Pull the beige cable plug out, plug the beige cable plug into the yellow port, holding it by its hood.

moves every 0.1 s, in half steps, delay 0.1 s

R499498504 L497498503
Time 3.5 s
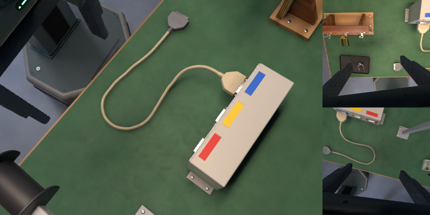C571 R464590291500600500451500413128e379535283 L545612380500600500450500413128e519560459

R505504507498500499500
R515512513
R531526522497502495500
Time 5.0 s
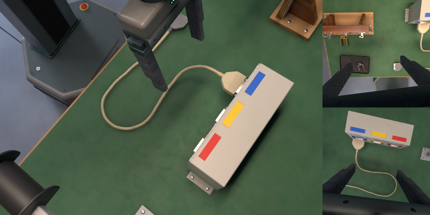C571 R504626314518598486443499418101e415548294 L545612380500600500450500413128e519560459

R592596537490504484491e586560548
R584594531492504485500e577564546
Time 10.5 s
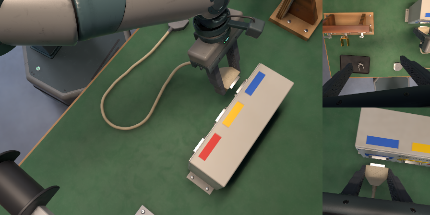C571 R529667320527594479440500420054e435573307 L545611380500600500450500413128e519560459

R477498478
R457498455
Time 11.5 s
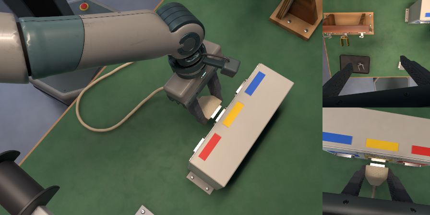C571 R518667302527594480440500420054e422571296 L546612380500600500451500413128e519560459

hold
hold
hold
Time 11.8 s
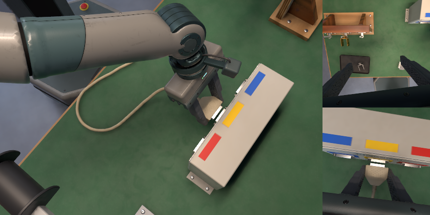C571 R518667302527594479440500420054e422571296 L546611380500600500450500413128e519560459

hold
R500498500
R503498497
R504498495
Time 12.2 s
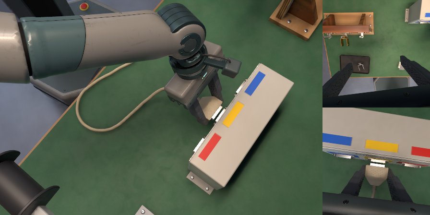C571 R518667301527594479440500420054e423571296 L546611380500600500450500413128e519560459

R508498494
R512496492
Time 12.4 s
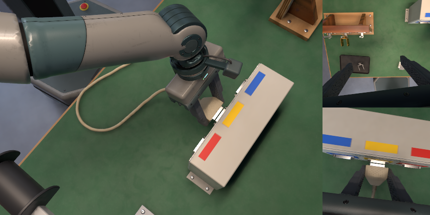C571 R519667301527594480440500420054e423572296 L546612380500600500450500413128e519560459

R516496487498500499500
R522496484497500497500
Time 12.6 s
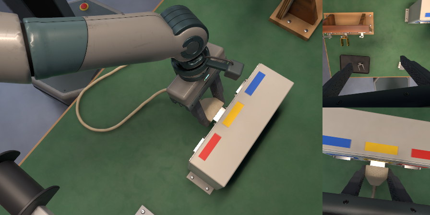C571 R519667301526594480440500420054e423572297 L545611380500600500450500413128e519560459

R525496480
R524496481497500495500 L501502498
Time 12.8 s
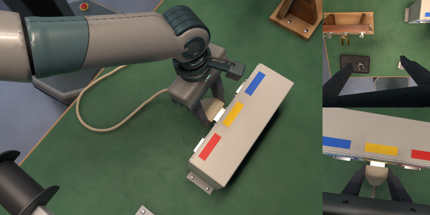C571 R519667300526594480440499420054e424573297 L545611380500600500450500413128e518560459

hold
R522496484
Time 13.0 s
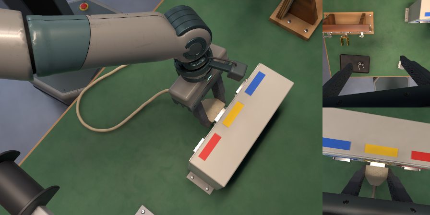C571 R520667300526594480439499420054e424573298 L545611380500600500451500413128e518560459

hold
hold
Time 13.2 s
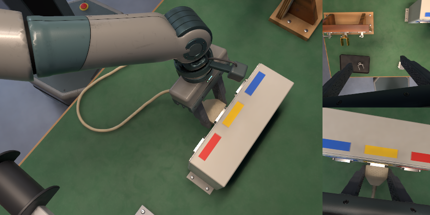C571 R520667300526594479440499420054e425573298 L545611380500600500451500413128e518560459

hold
R507496495498500496500
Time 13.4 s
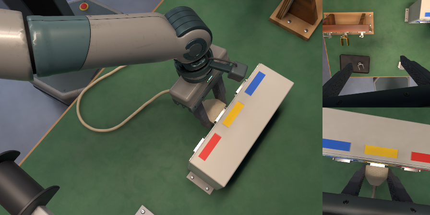C571 R520667300526594479440499420054e425573298 L545611380500600500451500413128e518560459

R495496503500500497500
R492496506
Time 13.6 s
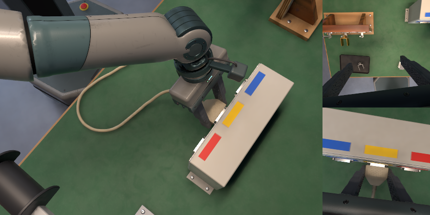C571 R520667300527594479440499420054e424573297 L546612380500600500451500413128e518560459

R491496508
hold
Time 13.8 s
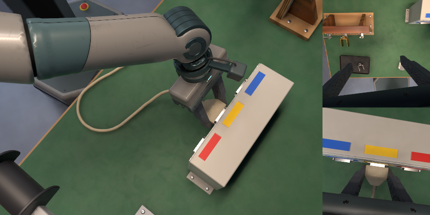C571 R520667300527594479440499420054e424572296 L546612379500600500451500413128e519560459

L493494505
hold
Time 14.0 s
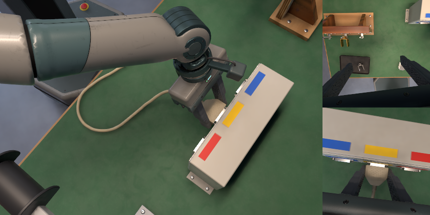C571 R520667300527594479440500420054e423572296 L546612379500600500450500413128e519560459

hold
hold
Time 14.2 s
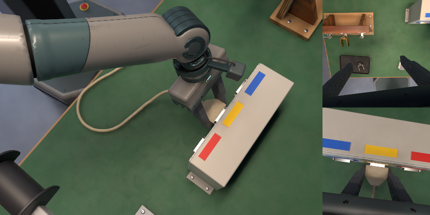C571 R520667300528594479440500420054e423572296 L546612380500600500450500413128e519560460

R492496506
R496496505502500501530
hold
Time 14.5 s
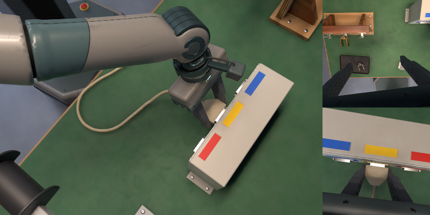C571 R520667300528594479440500420055e423572296 L546612380500600500450500413128e519560460

hold
hold
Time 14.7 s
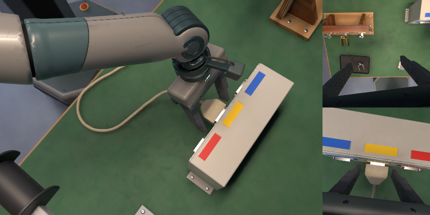C571 R519667300527594479440500420084e423572296 L545611380500600500450500413128e519560459

R502498501
R495480506 L499500502
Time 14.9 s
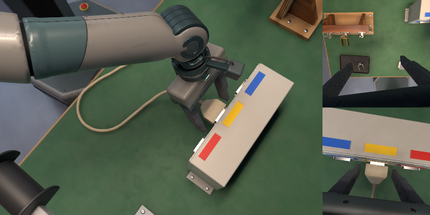C571 R519667300527594479440500420084e423572296 L545611380500600500450500413128e518560459

R487458512
R475426520
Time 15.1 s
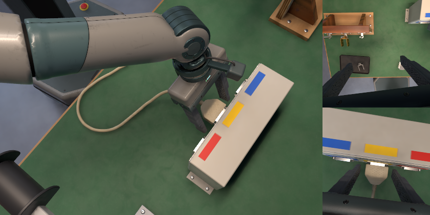C571 R519666301527594479440500420084e422571296 L546612380500600500451500413128e519560459

R462406528
R456392533
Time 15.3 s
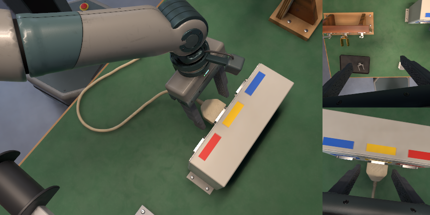C571 R517660302527594479440500420084e420566294 L545612380500600500450500413128e519560459

R452394538e468430488 L499498502
R453406536
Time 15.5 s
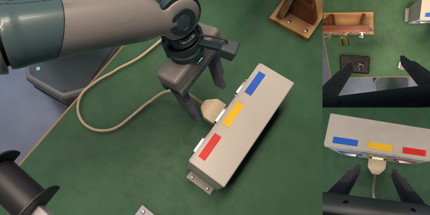C571 R514651305528594479440500420084e416560293 L545612380500600500450500413128e519560459

R457422534
R465442525
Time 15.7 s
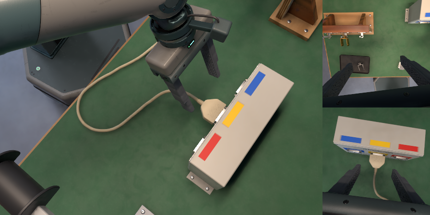C571 R510643308528594479440500420084e414555292 L545612380500600500451500413128e519560459

R475458520
hold
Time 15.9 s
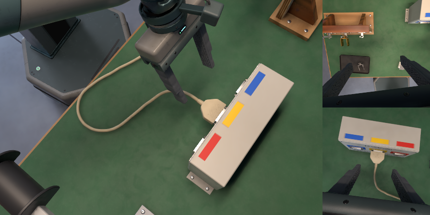C571 R507639310528594479440500420084e412552291 L545612380500600500451500413128e519560459

R492488506
hold
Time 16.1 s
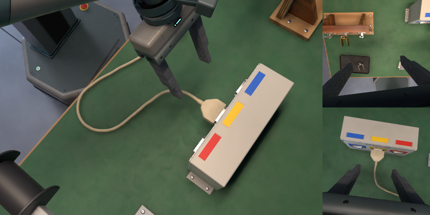C571 R506637311527594479440500420084e412551291 L545612380500600500450500413128e519560459

hold
hold
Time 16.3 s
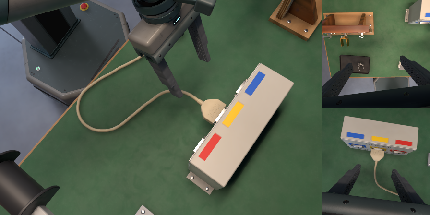C571 R506637311527594479440500420084e412551291 L546612380500600500450500413128e519560459

hold
hold
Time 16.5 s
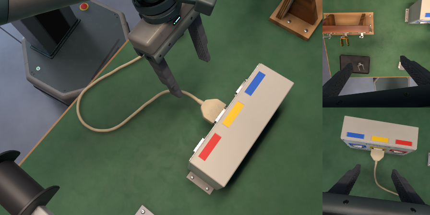C571 R506637311527594479440500420084e412551291 L545612380500600500450500413128e519560459

hold
R499498502
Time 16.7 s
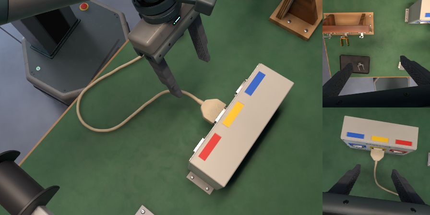C571 R506637311527594479440500420084e412551291 L545612380500600500450500413128e519560459

hold
hold
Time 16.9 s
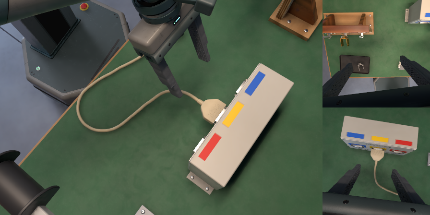C571 R506637311527594479440500420084e412551291 L546612380500600500450500413128e519560459

done
